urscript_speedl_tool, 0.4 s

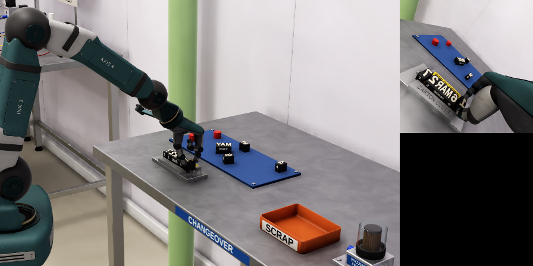R -16 685 1665, 4 100 0, 83 -3 55, 12, tips 14 28 124, 15 66 126, 6 44 64. Camera 736, 1 34 94, 100 -2 0

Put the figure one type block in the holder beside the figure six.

speedl(in_tool([0.004, -0.001, 0.015, 0.00, 0.00, 0.00]), a=5)
rq_move(255)
set_thumb([0.000, 0.000, 0.000])
set_index([0.000, 0.000, 0.000])
set_middle([0.000, 0.000, 0.000])
